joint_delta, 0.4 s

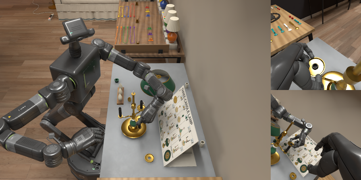R joints 96 113 -90 113 164 -58 -80, 324 -374 340, 36 54 -76, 42 64 65, 28, tips 15 17 124, 15 76 126, 7 44 74, -10 41 66, -21 39 59. L joints 73 3 -62 61 103 -89 -29, 428 -95 194, -51 3 -86, 5 100 0, 31, tips 15 -16 108, 16 -78 109, 6 -44 64, -10 -42 56, -22 -41 51. Torso joints 259. Base. Camera 681 -864 1197, -24 69 -69, 94 33 0

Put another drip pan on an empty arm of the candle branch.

R500500500500500500500499t500500500i500500500m500500499r500500500l500500500 L490498497492493506488485t501494499i501507498m500500500r500500500l500500500 B500500500
